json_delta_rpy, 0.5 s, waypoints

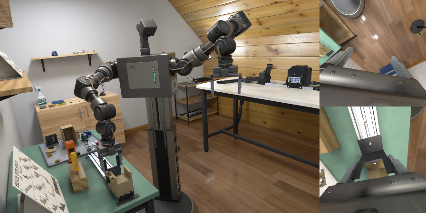R 568 -40 955, 0 0 -100, -77 64 0, 84. L 354 513 1282, 0 0 -100, 0 100 0, 110. Base. Camera 1433 560 1527, -91 -33 -27, -31 95 -9

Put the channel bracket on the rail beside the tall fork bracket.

{"right": {"position": {"x": 0.0, "y": 0.0, "z": 4.0}, "rotation": {"roll": -0.1, "pitch": 0.0, "yaw": 0.0}, "grip": 0.91}, "left": {"position": {"x": 0.5, "y": -1.0, "z": -0.5}}, "base": {"forward": 0.0, "left": 0.0, "turn_left": -0.1}}
